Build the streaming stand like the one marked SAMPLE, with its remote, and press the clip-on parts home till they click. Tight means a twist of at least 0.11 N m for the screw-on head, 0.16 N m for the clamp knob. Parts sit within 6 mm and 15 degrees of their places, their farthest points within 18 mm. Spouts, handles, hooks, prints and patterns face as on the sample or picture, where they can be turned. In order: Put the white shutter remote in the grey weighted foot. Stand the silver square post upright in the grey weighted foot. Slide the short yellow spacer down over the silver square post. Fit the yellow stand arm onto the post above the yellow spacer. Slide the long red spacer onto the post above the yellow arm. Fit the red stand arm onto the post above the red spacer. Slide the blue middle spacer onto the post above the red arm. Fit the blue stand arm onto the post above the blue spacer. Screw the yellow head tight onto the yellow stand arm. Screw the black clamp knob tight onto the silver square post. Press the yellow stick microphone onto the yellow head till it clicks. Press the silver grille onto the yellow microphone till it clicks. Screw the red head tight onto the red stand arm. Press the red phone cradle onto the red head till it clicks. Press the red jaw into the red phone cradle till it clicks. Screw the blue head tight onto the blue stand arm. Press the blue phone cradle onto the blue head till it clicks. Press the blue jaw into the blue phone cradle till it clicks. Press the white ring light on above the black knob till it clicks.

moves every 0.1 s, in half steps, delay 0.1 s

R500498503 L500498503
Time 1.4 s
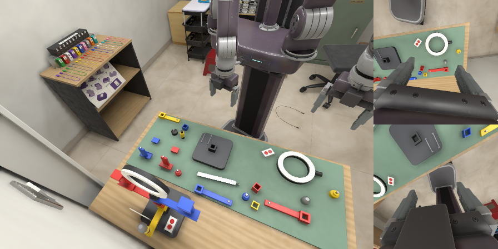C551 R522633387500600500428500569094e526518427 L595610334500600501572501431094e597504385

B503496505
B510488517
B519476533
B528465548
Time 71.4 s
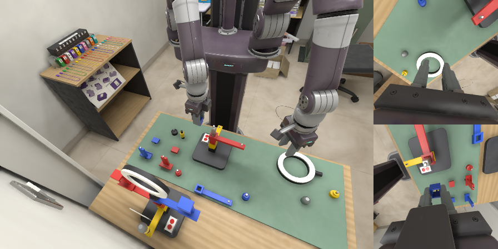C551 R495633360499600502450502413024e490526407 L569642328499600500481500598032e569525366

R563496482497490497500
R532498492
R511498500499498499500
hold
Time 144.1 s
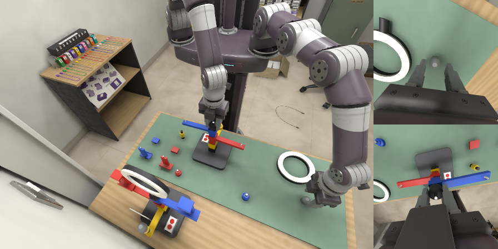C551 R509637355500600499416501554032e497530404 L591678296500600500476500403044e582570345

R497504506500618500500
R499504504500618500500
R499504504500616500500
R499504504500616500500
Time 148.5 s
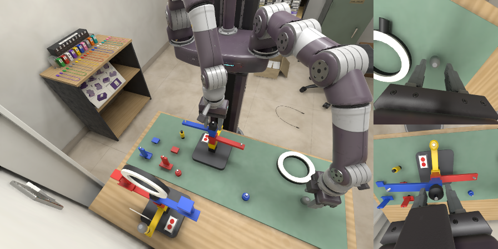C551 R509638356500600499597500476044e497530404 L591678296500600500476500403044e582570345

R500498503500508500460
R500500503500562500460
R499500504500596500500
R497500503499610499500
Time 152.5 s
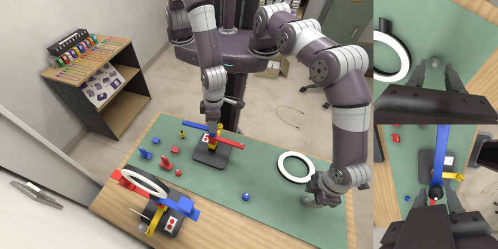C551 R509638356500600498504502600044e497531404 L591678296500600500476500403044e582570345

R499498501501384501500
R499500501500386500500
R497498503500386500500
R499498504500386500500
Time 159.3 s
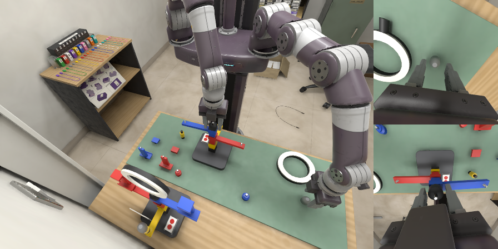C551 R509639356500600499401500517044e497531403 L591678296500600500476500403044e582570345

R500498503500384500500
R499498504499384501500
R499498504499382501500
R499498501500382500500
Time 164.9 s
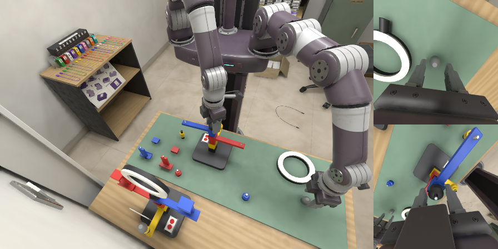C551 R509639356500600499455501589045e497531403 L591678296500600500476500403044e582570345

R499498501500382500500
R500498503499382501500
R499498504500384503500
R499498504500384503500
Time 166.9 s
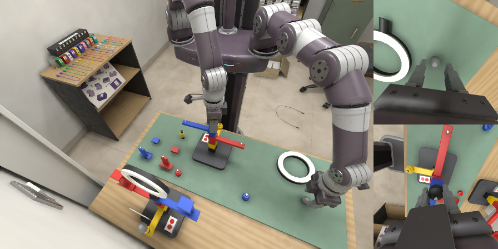C551 R509639356500600499485499401033e497531403 L591678296500600500476500403044e582570345

R497498503499618499500
R499500501500618500500
R499500501500616500500
R499500501500616500500
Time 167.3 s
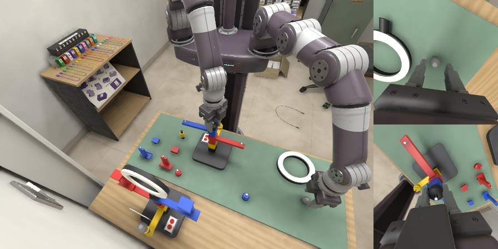C551 R509639356500600499416500445033e497531403 L591678296500600500476500403044e582570345

R497500503500616500500
R497500503500618500500
R499500504500618500500
R499500504499618501500
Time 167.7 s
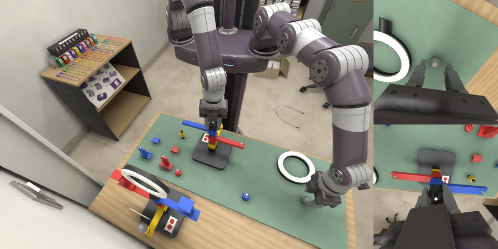C551 R509639356501600499403501525033e497531403 L591678296500600500476500403044e582570345

R499500504500616500500
R499500504500616500500
R499500504500618500500
R499500504500614500500
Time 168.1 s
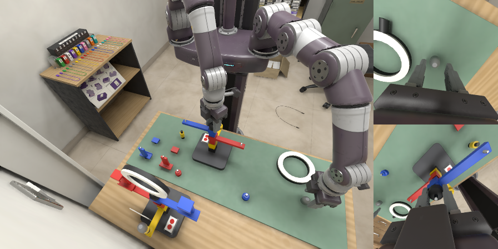C551 R509639356500600498453502588033e497531403 L591678296500600500476500403044e582570345

R499498504500596500500
R497498503500574500500
R497498503500542500500
R497498503500518500500
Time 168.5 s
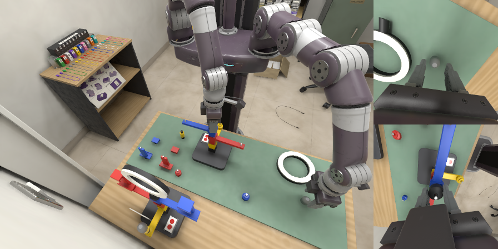C551 R509639356500600499512501599033e497531403 L591679296500600500476500403044e582570345

hold
hold
R499498504500502500512
hold
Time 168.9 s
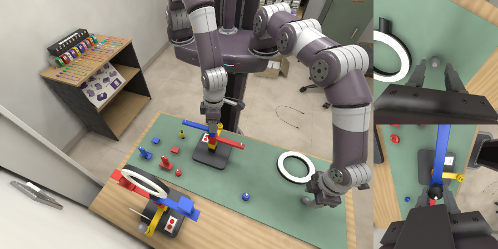C551 R509639356500600499515501599033e497531403 L591678296500600500476500403044e582570345

hold
hold
R499494501
R499476501
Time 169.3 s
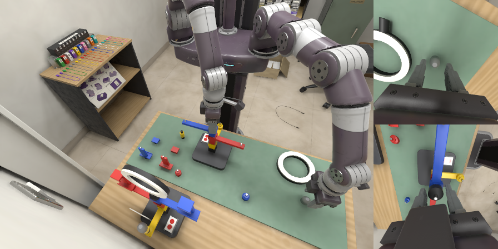C551 R509639356500600499516501599045e497531403 L591678296500600500476500403044e582570345

R500454503499498499500
R500436503494486497500
R499430501489474498493
R496438502486466498500
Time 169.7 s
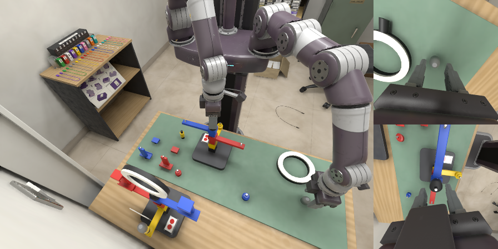C551 R509629356501600496510504599045e496526407 L591678296500600500476500403044e582570345

R489456506484464499500
R471476517480460501500
R451490526475458504500
R430496536469450509500
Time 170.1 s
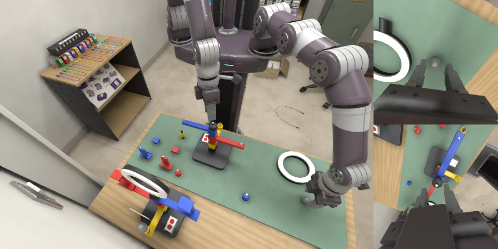C551 R505621357504599483483517597038e493517415 L591679296500600500476500403044e582570345

R417496545464442515500
R408496548461440524500
R410494547461446530500e465502585 Le500500500
R433496536473460526500e476524587 Le500502500
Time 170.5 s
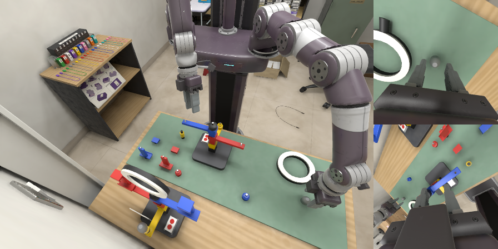C551 R488621366503591459444535575038e485511427 L591678297500600500476500403044e582570345

R458498524484476518500e485528566 Le500502500
R469496515489484515500e493512534
R466496512489488517500e495502517
R465498514489488517500e493496507 Le500502500
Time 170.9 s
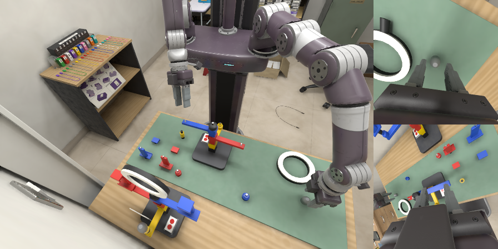C551 R480620370499585448427535558038e481515440 L591678297500600500476500403044e582570345

R465498517489488515500e494496503
R468500519488486516500e492494500
R467502518488482522500e491498492 Le501500501
R474514516491476524500e489502476
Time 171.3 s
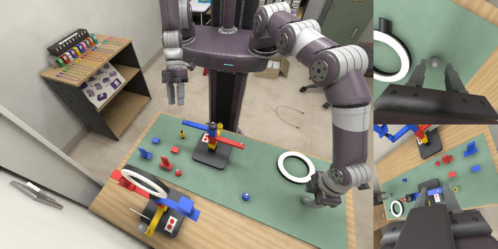C551 R473621373495580441418530548038e480514441 L591678296500600500476500403044e582570345

R488534510502470521500e487510449 Le499502501
R497556506513460521500
R502576507522446523500
R505586510525434523500
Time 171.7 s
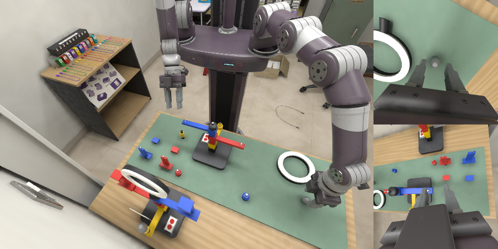C551 R471630374497582443405515526038e477516433 L591679297500600500476500403044e582570345

R503588511525430520500
R503590511523430516500
R505588510520428513500
R506586511517428511500
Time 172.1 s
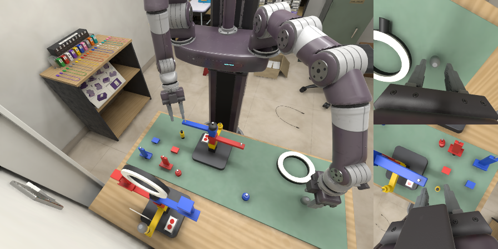C551 R472649376509591460403500477038e471527418 L591678297500600500476500403044e582570345

R503582511513428507500
R503572511510438504500
R502554510507454501500
R502532507504470501500
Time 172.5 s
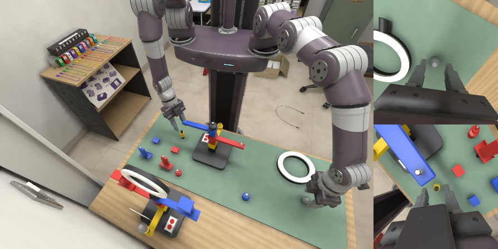C551 R473665377520595476424500435038e465541404 L591678296500600500476500403044e582570345

hold
hold
R500498503
hold
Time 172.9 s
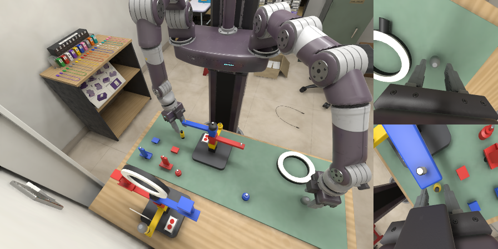C551 R473668378522595479430500428038e463545401 L591678297500600500476500403044e582570345

R499506501
R496522502499498499500
R494540503
R496550504
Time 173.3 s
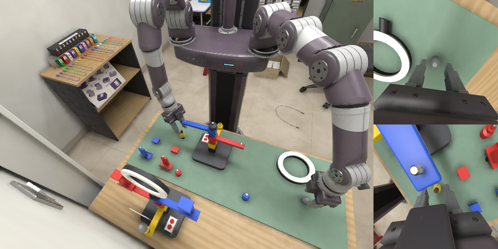C551 R473671377523595479431500428038e463547401 L591678296500600500476500403044e582570345

R499548504
R499536504
R500522503
R499510501
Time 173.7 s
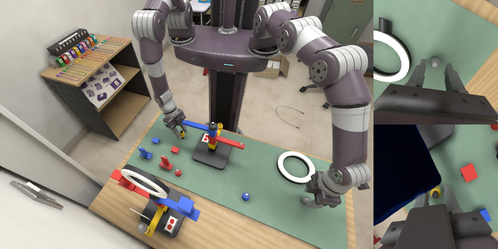C551 R472681378523595479431501427038e462556399 L591678296500600500476500403044e582570345

R499504501499500501462
hold
hold
hold
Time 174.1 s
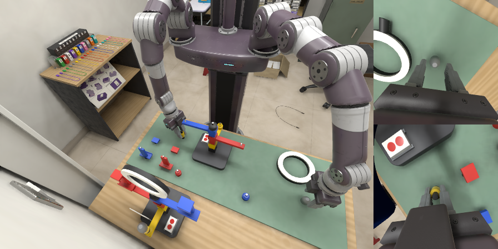C551 R472682378522595478431500427021e462558399 L591678296500600500476500403044e582570345

R500488503
R500466503
R504442504500498500500
R514422508500494500500
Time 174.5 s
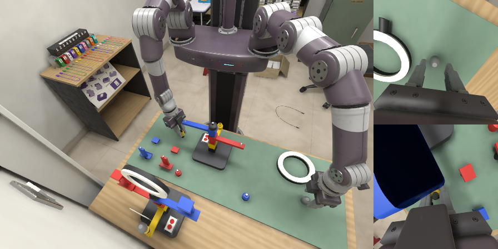C551 R472677377522595478431499428020e462555400 L591678296500600500476500403044e582570345

R540422516501486499500
R577436526503472500500
R603452536504458507500
R610460543509446520500
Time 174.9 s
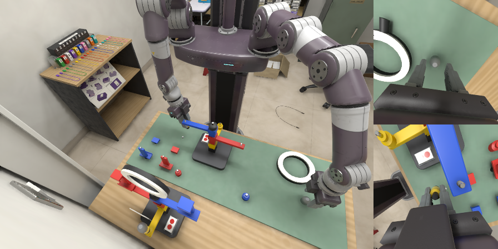C551 R483663381523596482442499419020e469541402 L591678297500600500476500403044e582570345

R596468541512448525500 L500498503
R565478530511460521500
R539488520506474514500
R526490513505480510500
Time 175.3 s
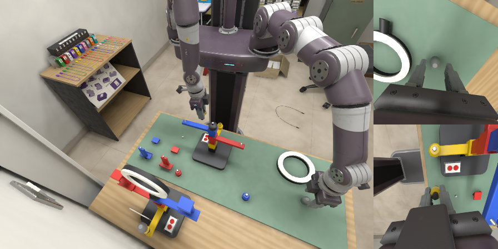C551 R501657387512599495470499405020e490532402 L591679297500600500476500403044e582570345

R526488513505480510500
R529488513505480513500
R534490510503478508500
R540488504501476499500
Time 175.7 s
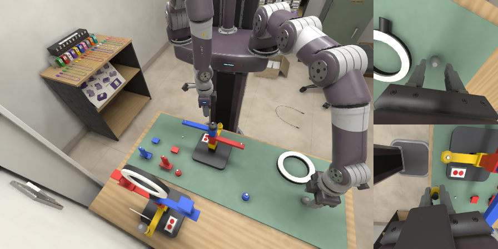C551 R507655389504600499484500401020e500529400 L591678297500600500476500403044e582570345

R549482480499474483500e507494504
R559478449498474470500e484500502
R553480443498476468500
R543478445498482470500
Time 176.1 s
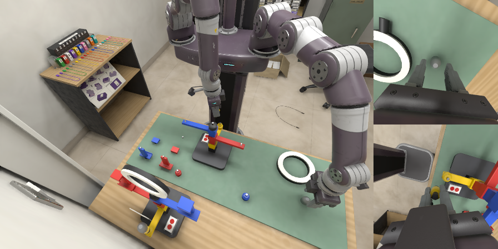C551 R518652383516599500502500400020e503528400 L591679297500600500476500403044e582570345

R529486464497490480500
R512492484
hold
R499498501499500499500
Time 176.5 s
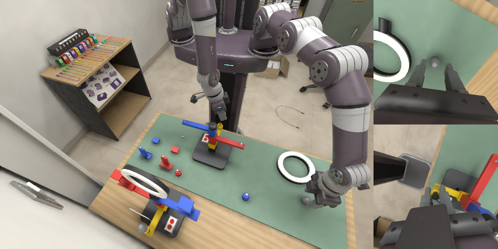C551 R522650377527596501509498400020e500529399 L591679296500600500476500403044e582570345

R499498501
hold
hold
R494500503499500499500
R484502502498502496500
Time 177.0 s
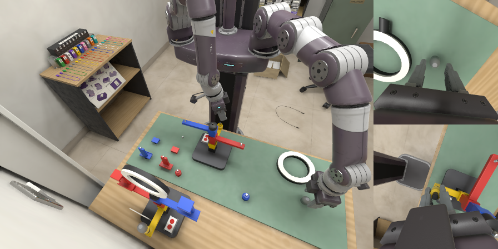C551 R522650377527596500509498400020e500529399 L591679296500600500476500403044e582570345

R482506502
R483512503497502497500
R492516503
R499516501
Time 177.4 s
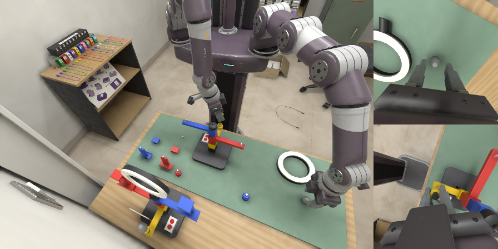C551 R520651377529596499508497400020e498530397 L591679296500600500476500403044e582570345

R504514501500500500500
R509514503
R504514504
R499514504497500500500
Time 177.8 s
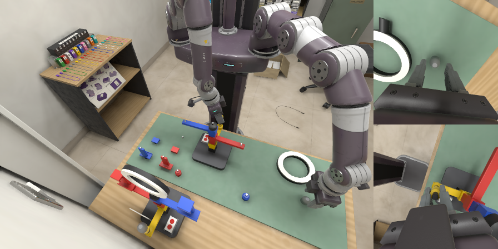C551 R520655376530596499508496400020e498533396 L591679296500600500476500403044e582570345

R497514503494500500500
R499512504493500502500
R499506504494500503500
hold
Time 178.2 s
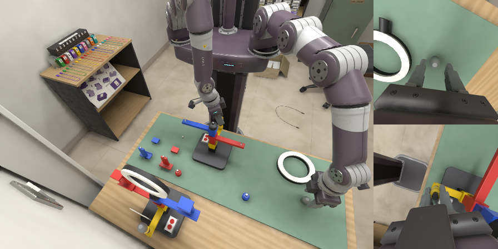C551 R520658377529596496508494400020e499535395 L591679296500600500476500403044e582570345

hold
hold
R503510503493500502500
R502518504489500503500
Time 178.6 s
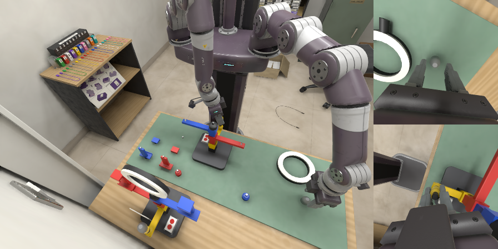C551 R520658377528596495508493401020e500535395 L591679297500600500476500403044e582570345

R500522503489500506500
R499526501492500506500
R500522500493502504500
R499520499
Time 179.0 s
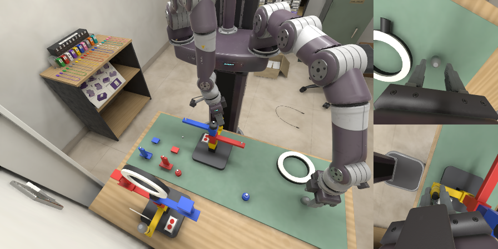C551 R521660378525596488508486401020e502537396 L591678297500600500476500403044e582570345

hold
hold
hold
hold
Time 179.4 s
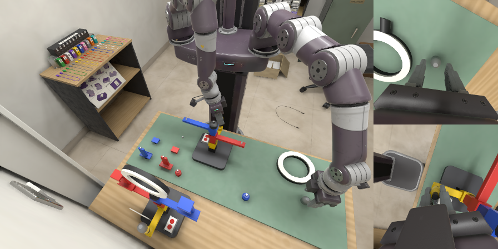C551 R521661378525596486508484402020e502537397 L591678297500600500476500403044e582571345

hold
hold
hold
hold
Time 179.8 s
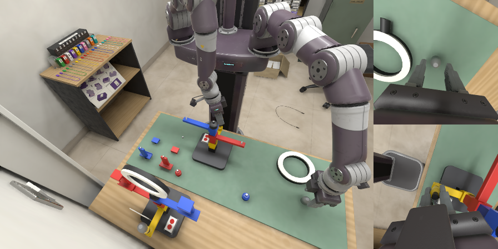C551 R521661378524596486508484402020e503537397 L591678297500600500476500403044e582570345

hold
hold
hold
hold
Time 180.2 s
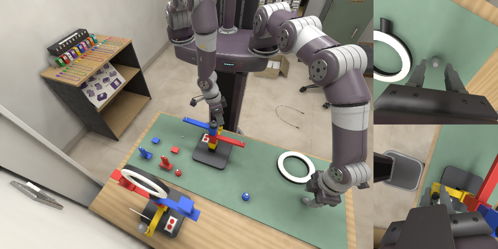C551 R521661378524596486508484402020e503537397 L591678297500600500476500403044e582570345

hold
hold
hold
hold
